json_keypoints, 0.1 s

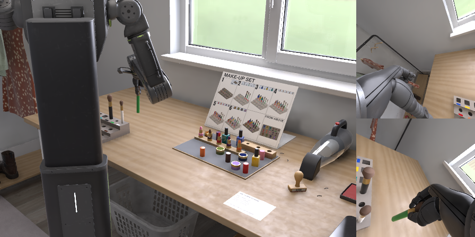R 450 -250 962, -1 0 -100, 99 -15 -1, 7, tips 12 27 104, 20 46 105, 5 48 105, -9 36 47, -18 35 43. L 548 32 1351, 0 0 -100, -100 0 0, 81, tips 13 10 103, 18 -89 104, 3 -90 105, -11 -90 102, -24 -88 86. Base. Camera -1330 -223 1511, 92 -12 -36, -13 -99 0
{"right": {"points": [450.9, -249.3, 1082.1, 436.6, -247.9, 962.2, 463.2, -251.8, 962.0], "thumb": [12.3, 27.4, 104.5], "index": [19.9, 46.2, 104.9], "middle": [4.8, 47.6, 105.4], "ring": [-8.8, 36.2, 46.8], "little": [-18.2, 35.2, 43.1]}, "left": {"points": [548.0, 32.0, 1471.3, 497.4, 32.3, 1351.4, 598.0, 32.2, 1351.2], "thumb": [12.7, 10.3, 103.3], "index": [17.7, -89.0, 104.3], "middle": [3.3, -89.5, 105.3], "ring": [-10.5, -90.1, 102.1], "little": [-23.7, -87.9, 85.7]}, "base": [0.0, 0.0, 0.000]}

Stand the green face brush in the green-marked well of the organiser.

{"right": {"points": [459.6, -180.0, 1065.6, 449.7, -178.8, 945.6, 469.7, -180.2, 945.7], "thumb": [12.7, 37.9, 101.5], "index": [18.4, 42.0, 103.9], "middle": [4.8, 40.6, 101.4], "ring": [-9.0, 36.4, 46.4], "little": [-17.7, 34.5, 43.9]}, "left": {"points": [548.0, 32.1, 1471.4, 497.4, 32.4, 1351.5, 598.0, 32.3, 1351.2]}, "base": [0.1, 0.3, 0.000]}
